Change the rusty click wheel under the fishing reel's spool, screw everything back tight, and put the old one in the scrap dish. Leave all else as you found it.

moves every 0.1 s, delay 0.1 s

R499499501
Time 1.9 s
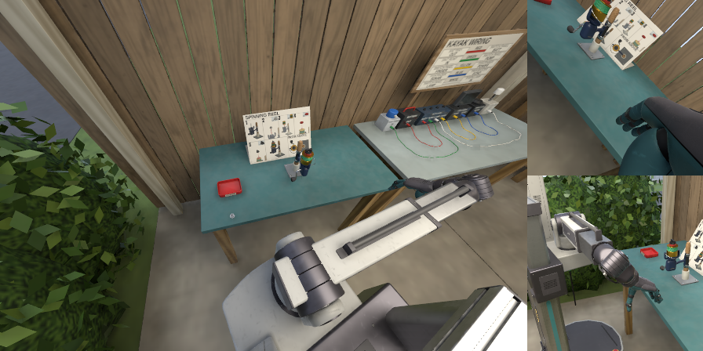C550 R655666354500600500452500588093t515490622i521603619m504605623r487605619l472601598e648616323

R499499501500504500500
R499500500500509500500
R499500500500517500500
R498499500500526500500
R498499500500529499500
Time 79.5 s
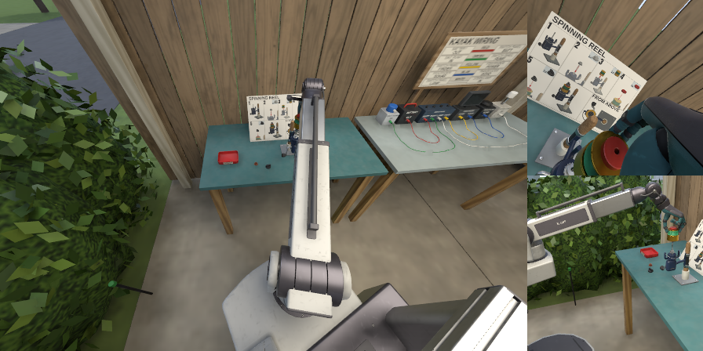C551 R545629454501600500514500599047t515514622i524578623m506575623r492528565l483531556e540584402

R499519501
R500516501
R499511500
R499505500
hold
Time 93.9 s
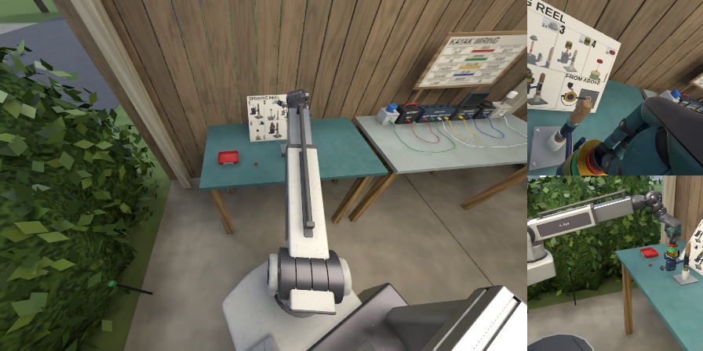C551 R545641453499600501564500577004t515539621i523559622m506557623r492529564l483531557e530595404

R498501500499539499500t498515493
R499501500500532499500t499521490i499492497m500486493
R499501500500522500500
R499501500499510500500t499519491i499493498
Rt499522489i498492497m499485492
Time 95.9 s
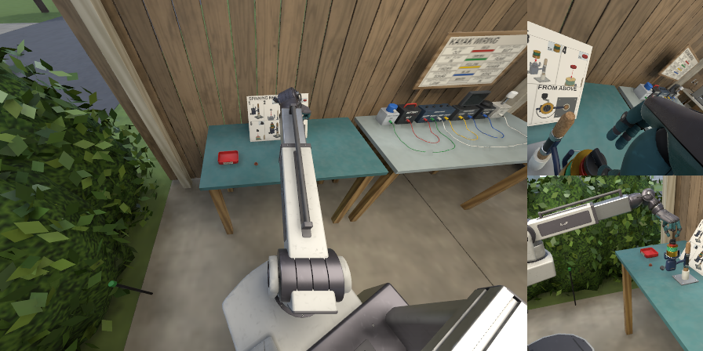C551 R544635453507599513569486571030t515526622i524572623m506570623r491530575l482531566e522593402

R500499500509468494500i500498500l500501502
R500499500508470495500l500501502
R500500500507475495500
R500500500506481496500
R500500500504486498500
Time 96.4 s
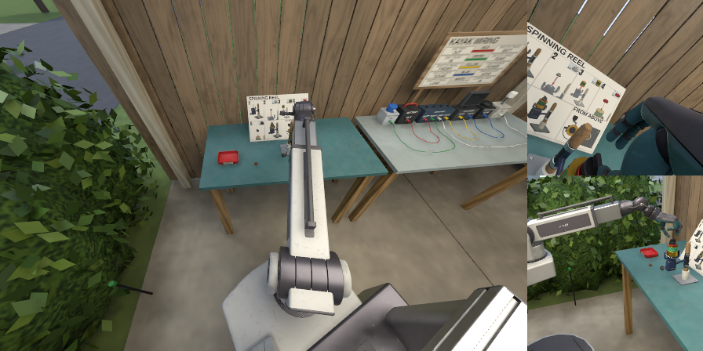C551 R544635454507595529522470593030t515525622i524570623m506570623r491531578l482532570e534599389

R501500501502492500500
R500500501
hold
R499500501500500500500
hold
Rt505501500i500504500m500501501
Rt528515498i501520499m500514503r499503505l500501502
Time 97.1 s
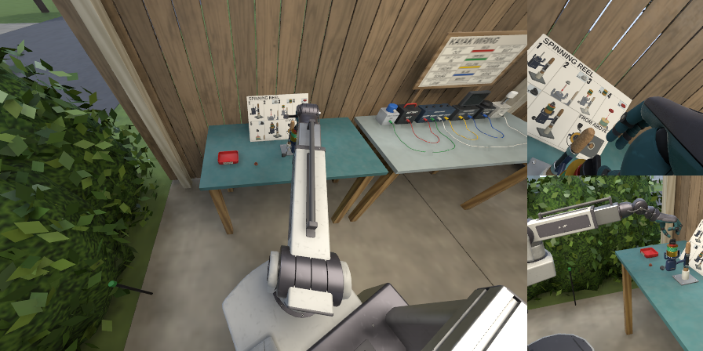C551 R544634454504594533513467594030t515525622i524570623m506570623r491531578l482532570e538600387

Rt547534487i503548488m500540500r497522530l497505514
Rt546551470i503558475m499565484r492571538l488536532
Rt520559458i501546473m498560475r493593516l479573519
Rt493550461i500523481m498535479r495584485l482578494
Rt485529479i500508491m499513489r498545476l487551480
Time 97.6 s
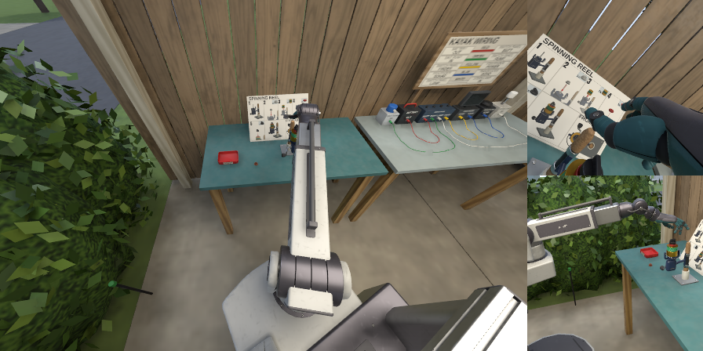C551 R544634454504594533513467594042t571575595i527631602m505633612r484595618l471568602e538600387

Rt492509493i499499501m500502498l497516489
Rt497493506i494478518m499484512r500497502l498504497
Rt495479513i490448528m499438521r502460522l501487511
Rt485466512i493426521m500408501r505415511l509448517
Rt473457502i498435506m502415473r507408483l518423497
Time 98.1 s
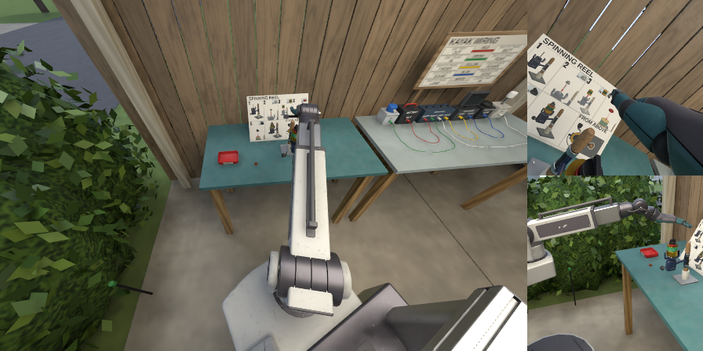C551 R544634454504594533513467594010t556595582i520616613m504623617r483627605l459615587e538600387

Rt471462494i500462497m504450464r507436462l518433475
Rt481477495i500485497l515468474
Rl507491484
Rt498498498i501496499r501498495l502498493
R497504500t498498499i500499500l501499497
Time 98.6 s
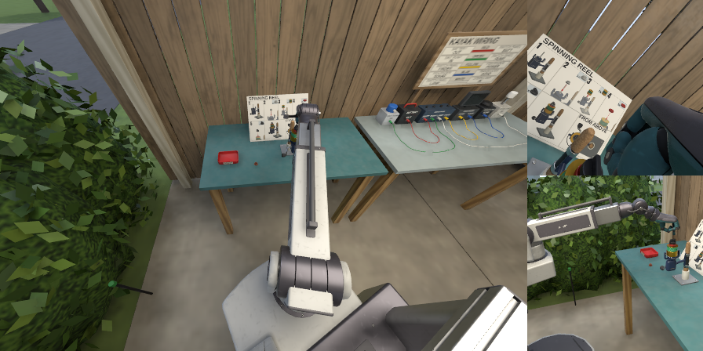C551 R544634454504594533513467594000t524548582i517553620m506536588r491533580l480533576e538600387

R492511500i500498499l501499498
R490516500t499498499
R493516500t499499499l500500499
R497512504i500499500
R501506510
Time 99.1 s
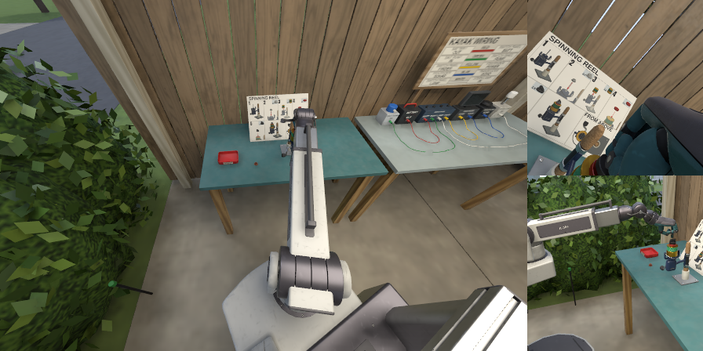C551 R541640453504594533513467594000t522545580i518550619m506536587r492532578l481532571e535604386

R506501512
R511500507
R514500501
R516500496i500502501
R515500491
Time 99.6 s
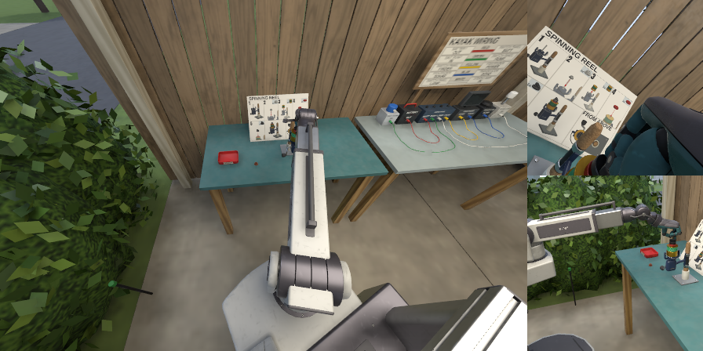C551 R545642457504595532513467594000t522545580i518549619m506536587r492532578l480532571e539606389

R511500488
R504500487
R498500487
R493500490i500497499
R487500495i500496499
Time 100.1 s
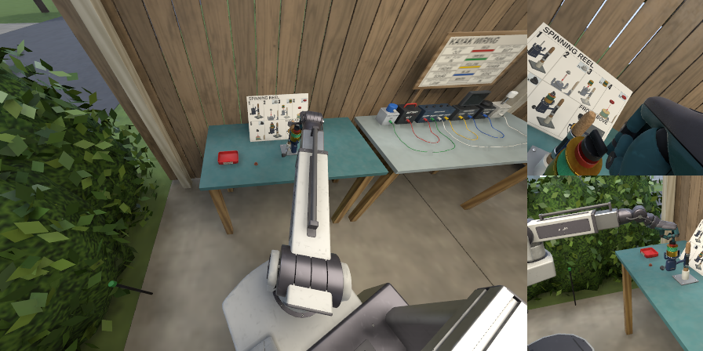C551 R549642451504594533513467594000t522545580i518552620m506536587r492532578l480532571e542606383

R484500500
R483500504i500496499
R484500509i500497499
R487500513
R493501515i500501500
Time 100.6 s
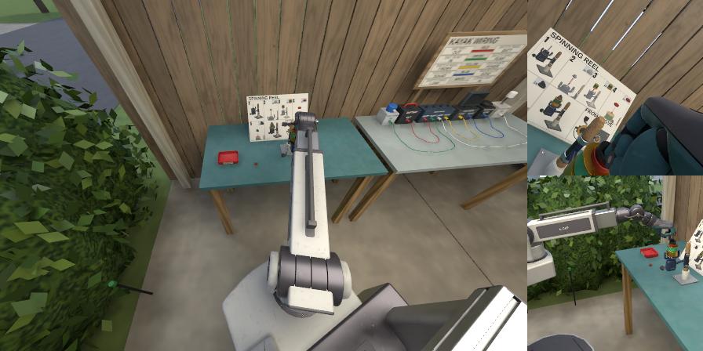C551 R542642451504594533513467594000t522545580i518547618m506536587r492532578l480532571e536606384

R499501514i499502501
R505500512
R511500508i499504501
R514501503i499504501
R516501498i499504501
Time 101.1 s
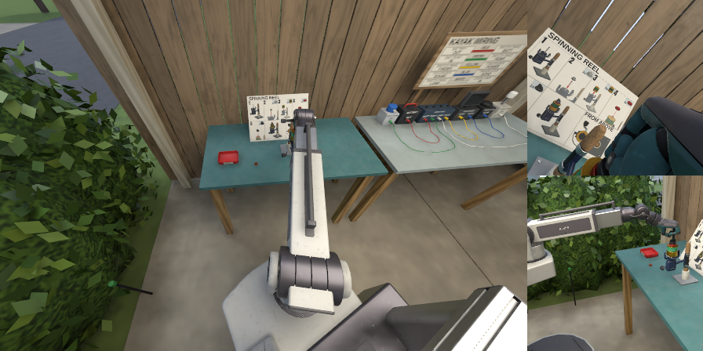C551 R543642457504595532513467594000t522545580i518547618m506536587r492532578l480532571e537606390

R515500493i499504501
R513500489
R508500487
R501500487
R495500489
